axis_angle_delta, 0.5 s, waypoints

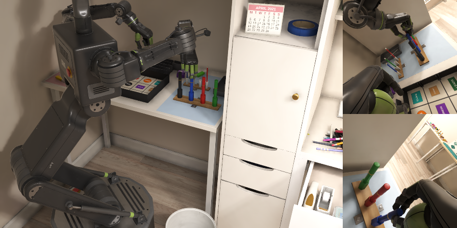R 491 -33 141, -1 0 -100, -34 -94 0, 7, tips 15 35 124, 23 57 124, 6 57 124, -10 41 57, -22 41 52. L 376 222 193, 0 -1 -100, -71 70 -1, 7, tips 15 -31 125, 15 -63 125, 6 -43 75, -10 -40 66, -22 -39 60. Base. Camera -402 -1419 1006, 41 73 -55, 87 -49 0

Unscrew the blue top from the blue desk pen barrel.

right position: 0.0 -0.1 0.0; rotation: 0.00 0.00 1.00 68.8; gripper: 0.0; thumb: 0.1 1.6 -0.5; index: -0.1 -0.4 -0.2; middle: 0.0 -0.6 -0.3; ring: -0.1 0.2 -0.1; little: 0.0 0.0 0.0
left position: 0.0 -0.1 0.0; gripper: 0.8; thumb: -0.1 0.0 0.0; index: 0.0 0.0 0.0; middle: 0.0 0.0 0.0; ring: 0.0 0.0 0.0; little: 0.1 0.0 0.0
